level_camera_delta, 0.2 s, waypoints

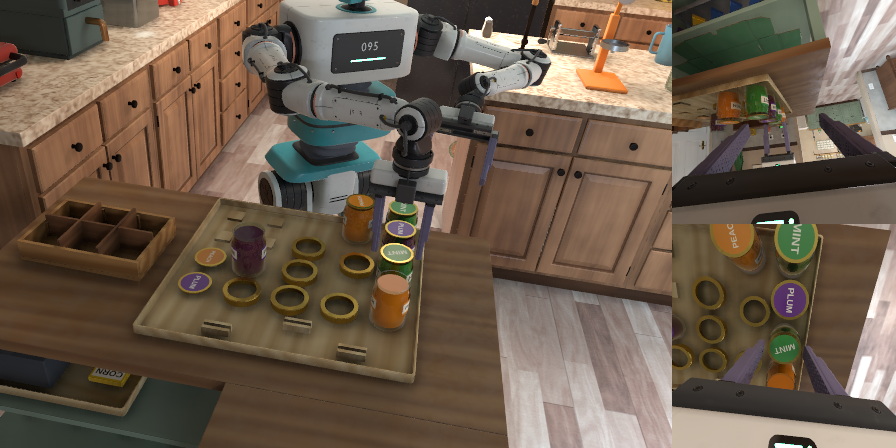R 165 624 896, 0 100 0, 98 0 -21, 72. L 305 587 1152, -27 47 -84, 95 0 -31, 128. Base. Camera 1636, 4 54 84, 100 -8 0

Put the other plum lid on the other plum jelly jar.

R496489499500500500504 L500500500 B500500500
